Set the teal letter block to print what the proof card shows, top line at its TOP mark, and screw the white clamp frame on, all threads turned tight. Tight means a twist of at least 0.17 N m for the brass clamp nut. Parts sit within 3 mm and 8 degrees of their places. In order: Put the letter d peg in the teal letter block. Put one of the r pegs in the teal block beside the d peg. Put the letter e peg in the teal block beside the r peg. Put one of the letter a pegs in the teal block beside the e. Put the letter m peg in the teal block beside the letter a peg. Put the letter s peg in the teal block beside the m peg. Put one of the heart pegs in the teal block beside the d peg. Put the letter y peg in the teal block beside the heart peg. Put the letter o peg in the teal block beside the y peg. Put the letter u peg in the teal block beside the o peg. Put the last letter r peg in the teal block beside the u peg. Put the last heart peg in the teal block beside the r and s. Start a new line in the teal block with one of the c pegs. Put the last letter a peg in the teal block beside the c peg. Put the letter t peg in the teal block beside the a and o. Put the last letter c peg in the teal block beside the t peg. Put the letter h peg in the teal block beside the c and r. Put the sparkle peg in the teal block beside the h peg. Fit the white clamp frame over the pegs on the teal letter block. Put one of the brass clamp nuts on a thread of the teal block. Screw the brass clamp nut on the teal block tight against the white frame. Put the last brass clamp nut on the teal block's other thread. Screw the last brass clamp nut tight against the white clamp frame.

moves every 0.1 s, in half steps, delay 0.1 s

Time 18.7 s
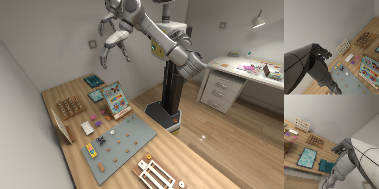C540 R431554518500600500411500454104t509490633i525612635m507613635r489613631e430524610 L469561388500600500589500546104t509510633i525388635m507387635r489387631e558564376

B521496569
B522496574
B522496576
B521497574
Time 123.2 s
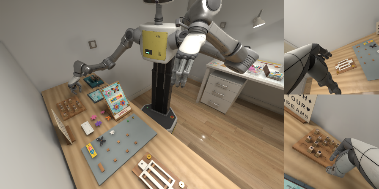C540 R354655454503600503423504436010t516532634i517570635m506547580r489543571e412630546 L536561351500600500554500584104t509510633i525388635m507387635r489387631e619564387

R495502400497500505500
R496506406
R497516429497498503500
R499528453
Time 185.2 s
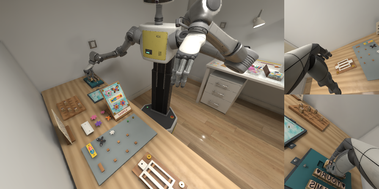C540 R359661528500600500423500436004t516536634i517565635m507549568r489546560e439621606 L536561351500600500554499584104t509510633i525388635m507387635r489387631e619564386

R502504501
hold
hold
hold
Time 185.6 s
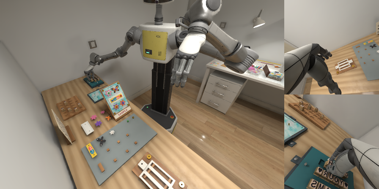C540 R359663528500600500423500436004t516536634i517565635m507549568r489546560e440622606 L536561351500600500554500584104t509510633i525388635m507387635r489387631e619564386

hold
R498500500500500498500
R496504499501498496500
R496508499
R496508501500500500500
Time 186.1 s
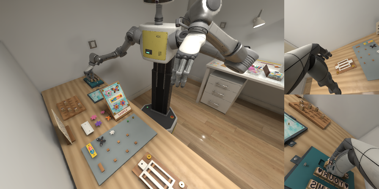C540 R358664528502600501423502436004t516536634i517565635m507549568r489546560e439621605 L536561351500600500554500584104t509510633i525388635m507387635r489387631e619564387

R500506500
R502504501
R502502501
hold
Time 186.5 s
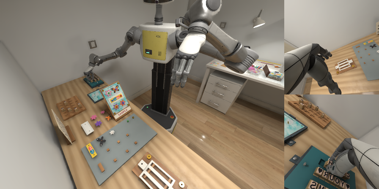C540 R358666528502600501423502436004t516536634i517565635m507549568r489546560e439622605 L536561351500600500554500584104t509510633i525388635m507387635r489387631e619564387

hold
R502502501
R502506501t501508498i501492498
R500506500501500498500t500503499i500497499
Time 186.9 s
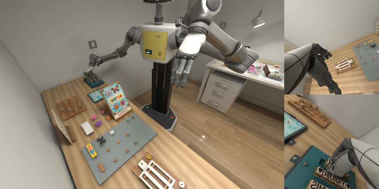C540 R358667528502600501423502436004t516536634i517565635m507549568r489546560e439622605 L536561351500600500554500584104t509510633i525388635m507387635r489387631e619564387

R498504499505500495500t500499500i500500499
R495502497508500490500i500501500
R495502497509500487500t500499500
R497500497508500492500i500501500
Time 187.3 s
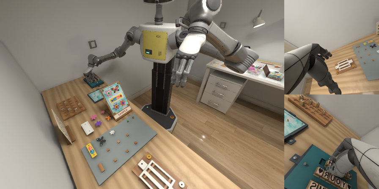C540 R357668527507600505424509436007t516535634i517566635m507549568r489546560e436621603 L536561351500600500554500584104t509510633i525388635m507387635r489387631e619564387

R500492498t500498500i500502500
R501466496t500498500
R503444485
R504448448499500502500i500501500m500500502r500499503
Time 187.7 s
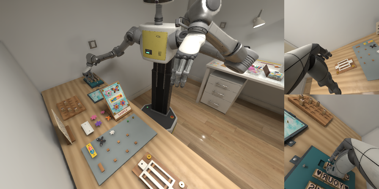C540 R357663526509599508424512436010t516532634i517568635m507549568r489546560e431619602 L536561351500600500554500584104t509510633i525388635m507387635r489387631e619564387

R505466410m500498507r500498506
R506480394499500502500m500499505r500497507
R505486390497500503500m499499507r500498507
R507488391497500503500m499500506r500499505
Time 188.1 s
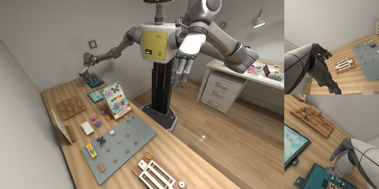C540 R357657507508599507423510436010t515532634i517569635m507547573r489543566e423620593 L536561351500600500554499584104t509510633i525388635m507387635r489387631e619564386

R507490391497498503500i499500500
R507492391497498505500r500500502
R509492389495500505500m500500502
R507494389
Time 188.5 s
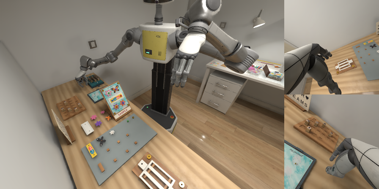C540 R358656482505600505424507436010t515532634i516569635m506547579r489543571e415625575 L536561351500600500554500584104t509510633i525388635m507387635r489387631e619564387

R507494389497500503500
R507496391497500505500
R508496393495500505500
R506498394
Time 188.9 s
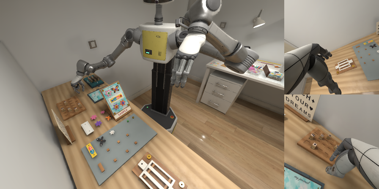C540 R359655458503600503423505436010t515532634i516569635m507547580r489543571e410628554 L536561351500600500554500584104t509510633i525388635m507387635r489387631e619564387

R505504398497498503500
R505516417497498505500
R505528443
R504536472497500503500
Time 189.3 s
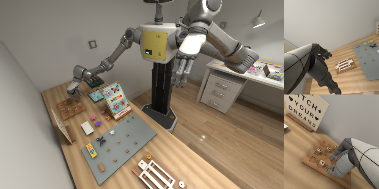C540 R360657437501600502424502435010t515532634i516569635m507547580r489543571e410629534 L536561351500600500554500584104t509510633i525388635m507387635r489387631e619564387

R501536496
R501524506
hold
R500500502
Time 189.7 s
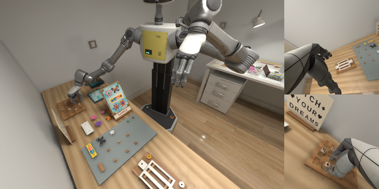C540 R360663435500600501424501435010t515532634i516569635m507547580r489543571e412631532 L536561351500600500554500584104t509510633i525388635m507387635r489387631e619564387

hold
hold
hold
R500508502500502500500
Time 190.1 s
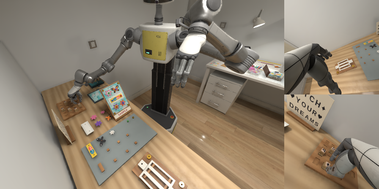C540 R361664435500600501424501435010t515532634i516569635m507547580r489543571e412631532 L536561351500600500554500584104t509510633i525388635m507387635r489387631e619564387

R500516500t500501500i500498500
R502520500t501505500i501495500
R502516501i501495500
R500510502t501504500i501495500
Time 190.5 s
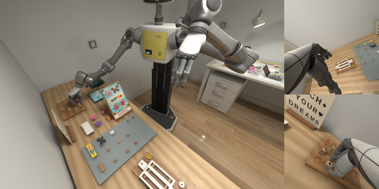C540 R361667435500600501423501436006t516534634i517566636m507547580r489543571e413632531 L536561351500600500554500584104t509510633i525388635m507387635r489387631e619564387

Rt500501499i500498499
Rt500505498i500494498m500500498r500501499
Rt501510497i501490497m500500496r500500497
Rt501512497i502489497r500500497
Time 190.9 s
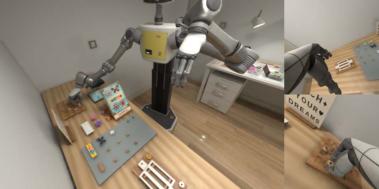C540 R360668435500600501423501436004t516535634i517565635m507547579r489543571e414632531 L536561351500600500554500584104t509510633i525388635m507387635r489387631e619564387

R500494502t501511497m500500497r500500497
R503476503t501511497m500500497r500500497
R501454506t501511497i501489496m500500497r500500497
R500440527t501511497m500500497r500500497
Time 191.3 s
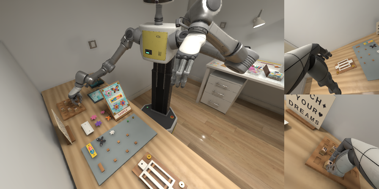C540 R361665435500600501423501436004t516536634i517564636m507547575r489543566e413632531 L536561351500600500554500584104t509510633i525388635m507387635r489387631e619564387

R502440551t501511497m500500497r500501497
R503456582
R502476604t501511497m500500497r500501497
R503486615
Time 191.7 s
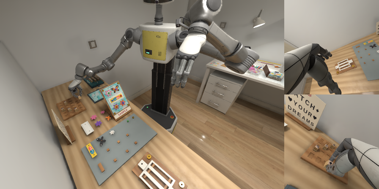C540 R361654447500600500423500436004t516536634i517564635m507548572r489544563e411630540 L536561351500600501554499584104t509510633i525388635m507387635r489387631e619564387

R503490616t501511497m500500497r500501498
R503492616t501511497m500501497r500502499
R503494615t501511497
R503496615t501511497
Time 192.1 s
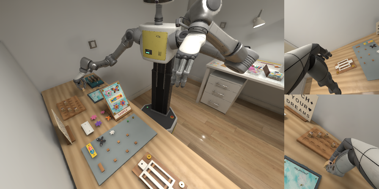C540 R361652472500600500423500436004t516536634i517564635m507548568r489546561e414629563 L536561351500600501554500584104t509510633i525388635m507387635r489387631e619564387

R503496615t501511497
R503496615t501511497
R504496614t501511497
R504498614t501511497
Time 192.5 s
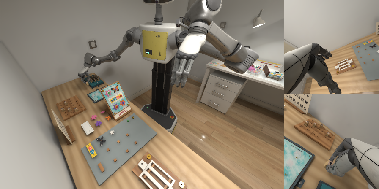C540 R362651497500600500423500436004t516536634i517564635m507549568r489547560e422625585 L536561351500600501554500584104t509510633i525388635m507387635r489387631e619564387

R502500611t501511497i502490497
R502510602t501511497
R504520587t501511497
R502534553t500511497
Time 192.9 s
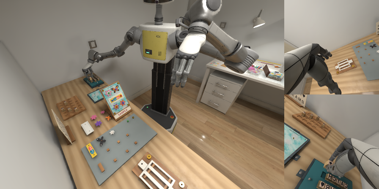C540 R362653520500600500423500436004t516536634i517564635m507549568r489547560e433619603 L536561351500600500554500584104t509510633i525388635m507387635r489387631e619564387

R500546518500502500500t500511497
R500544502t501511497
R502534500t501511497
R502518501t501511497
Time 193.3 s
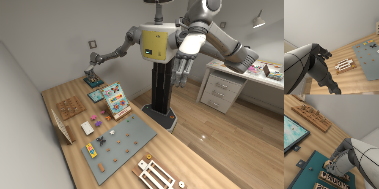C540 R362662524500600500423500436004t516536634i518564635m507549568r489547560e439621606 L536561351500600500554499584104t509510633i525388635m507387635r489387631e619564386

Rt501511497
Rt501511497
Rt501510497
Rt501510497
Rt501511497
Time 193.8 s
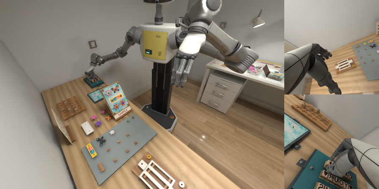C540 R362663524500600500423500437004t516536634i518564635m507549568r489547560e440622605 L536561351500600500554500584104t509510633i525388635m507387635r489387631e619564387

R502498500t501511497
hold
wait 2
R500502500
R498504500502502500500
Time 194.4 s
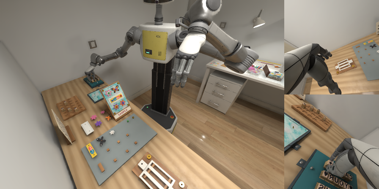C540 R362663524500600500423500436004t516536634i518564635m507549568r489547560e440623605 L536561351500600500554500584104t509510633i525388635m507387635r489387631e619564387

R496506501
R496508501
R500506500
R502504501
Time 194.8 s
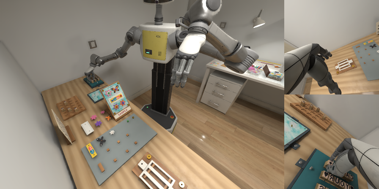C540 R361665524500600501422501437004t516536634i518564635m507549568r489547560e439623604 L536561351500600500554500584104t509510633i525388635m507387635r489387631e619564387

R502502501
hold
hold
R502502501
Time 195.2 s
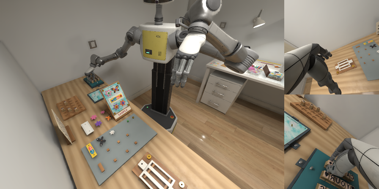C540 R361666523500600501422501437004t516536634i518564636m507549568r489547560e439624604 L536561351500600500554500584104t509510633i525388635m507387635r489387631e619564387

R500506502t501508498i501492498
R500508500501500498500t500503499i500497499
R500506498504500493500t500499500i500500499
R497504497508500490500i500501500
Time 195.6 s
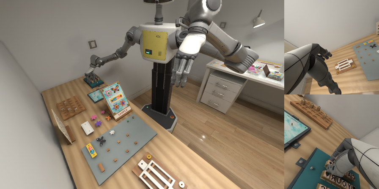C540 R361668523502600502422503437005t516536634i517565636m507549568r489547560e439624603 L536561351500600500554500584104t509510633i525388635m507387635r489387631e619564387

R495502497509500487500t500499500
R495498497508500492500i500501500
R498494499505500497500t500497500i500503500
R502484500
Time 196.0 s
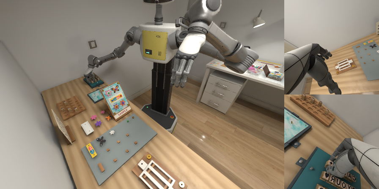C540 R360668523509599509423512438008t516533634i517566636m507549568r489547560e433622601 L536561351500600500554500584104t509510633i525388635m507387635r489387631e619564387

R504474501t500498499
R505466497m500500502r500499503
R506460490t500500501i499501500m500497505r500498506
R512462483t500500501m500500506r500497507
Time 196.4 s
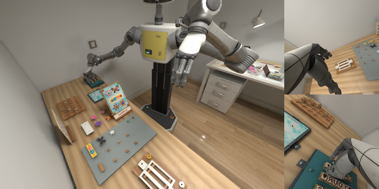C540 R361662522509599509423512438012t515531633i517570636m507548569r489546562e431620602 L536561351500600500554500584104t509510633i525388635m507387635r489387631e619564387

R516470480m500498506r500498506
R511484487m500500507r500499505
R505494497
Rm500501504
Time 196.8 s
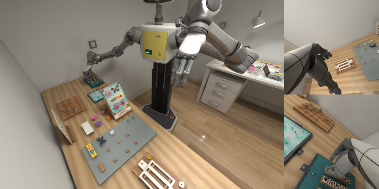C540 R363657519509599509423512438011t515531634i517571636m507546577r489543570e429618601 L536561351500600500554499584104t509510633i525388635m507387635r489387631e619564387

hold
hold
Rt499496501i500506501m499500505
Rt497483502i501517502m499505524
Rt495471501i504531501m498528546
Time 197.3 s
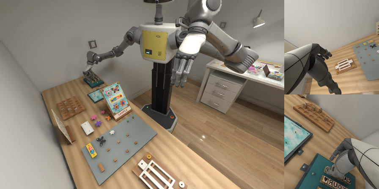C540 R363657519509599509423513438015t515529635i517574637m507547583r489543571e429618601 L536561351500600500554500584104t509510633i525388635m507387635r489387631e619564387

Rt495466498i506533498m497553547
Rt496475496i506523497m499558528
Ri505511498m503535508
Rm503517500
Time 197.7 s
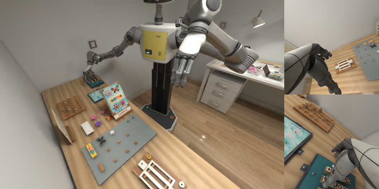C540 R363657519509599509423513438097t509493634i523611635m504603636r489543571e429618601 L536561351500600500554500584104t509510633i525388635m507387635r489387631e619564387

hold
hold
R502472500t501505501i501500500m500497500
R502446500t501508501i501497500m500493500
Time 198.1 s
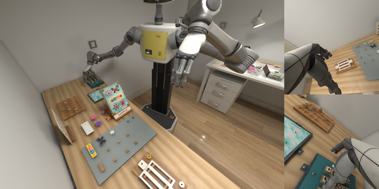C540 R363657519509599509423513438104t509490633i525610636m507612635r489543571e429618601 L536561351500600500554500584104t509510633i525388635m507387635r489387631e619564387

R500426500498502500500t502511501i500494500m500490500
R500412500497502503500t502511500i500493499m500489500
R500404498497502503500t502511500i500495498m500489500
R500402498499502502500t502510500i500494499m500489500
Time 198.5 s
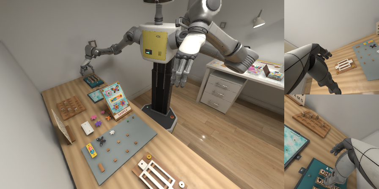C540 R363640518507599507422510438080t511504634i525601636m507600635r489543571e425613602 L536561351500600500554500584104t509510633i525388635m507387635r489387631e619564387

R500404498499502502500t502510500i500493500m500490500
R500404498499502502500t502511500i500490500m500490500
R500404498499502502500t502510500i500490500m500489500
R500406498497502503500t500503500i500489500m500495500
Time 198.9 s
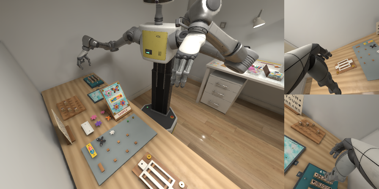C540 R362619518505600506421508440056t513517634i525592635m507586635r489543571e418604602 L536561351500600500554500584104t509510633i525388635m507387635r489387631e619564387

R500420498t500502500i500490500m500496500
R502436500498502500500t500502500i500495500m500498500
R502464500t500499500i501500500m500499500
R502488501t500504500i500498500m500497500r500500499
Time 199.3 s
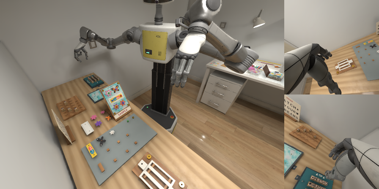C540 R362604517504600504420505441044t514520634i525581635m507581635r489543571e413596601 L536561351500600500554500584104t509510633i525388635m507387635r489387631e619564387

Rt500500501i500499500m500499500r500500501
Rt500501500r500500501
Ri500499500
Rt500501500
B501501500
B502505501
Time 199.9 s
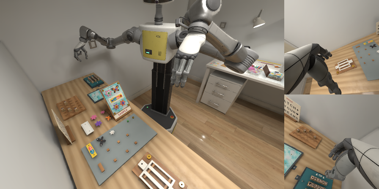C540 R362603517504600504420506441042t514521634i526580635m507579635r489543572e412596600 L536561351500600500554500584104t509510633i525388635m507387635r489387631e619564387

R502498500 B504510502
B507515503
B510520504
B512525504
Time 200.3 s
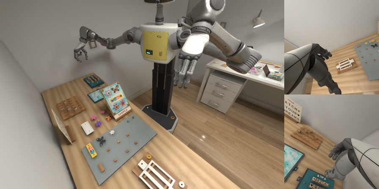C540 R364604513504600504420506440041t514522634i526580635m507579635r489543572e414596596 L539560348500600500553500585104t509510633i525388635m507387635r489387631e622564383

B514530505
B517534507
B519539508
B520543508
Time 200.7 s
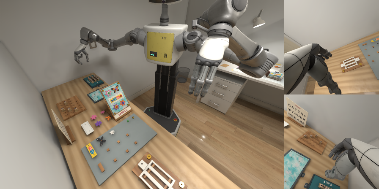C540 R372603498504600504421506439041t514522634i526580635m507579635r489543572e420596582 L549561336500600500552500586104t509510633i525388635m507387635r489387631e632564373

B522547508
B524551509
B525554510
B527557511
